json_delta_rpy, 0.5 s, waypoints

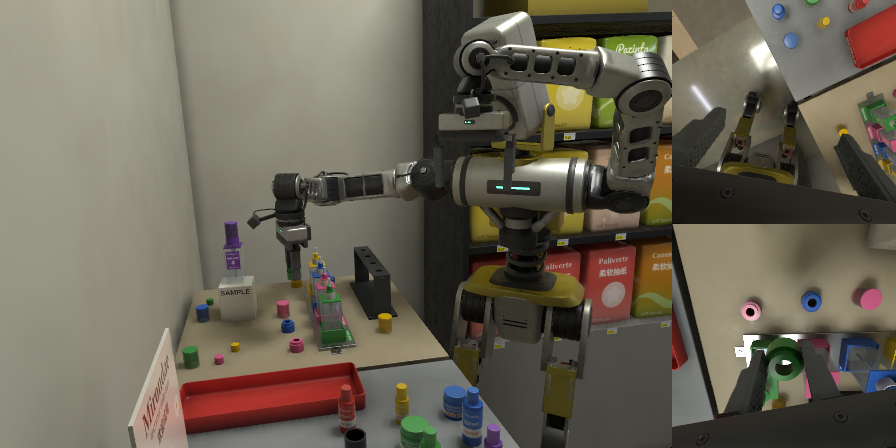R 370 -446 993, 0 0 -100, -62 -78 0, 34. L 404 -10 1237, 0 0 -100, 0 -100 0, 110. Base. Camera 1290 244 1395, -83 -51 -24, -51 86 -5

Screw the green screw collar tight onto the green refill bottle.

{"right": {"position": {"x": -23.8, "y": 80.1, "z": 14.6}, "rotation": {"roll": 0.1, "pitch": 0.1, "yaw": 31.2}, "grip": 0.24}, "left": {"position": {"x": -0.4, "y": -0.7, "z": 0.1}}}
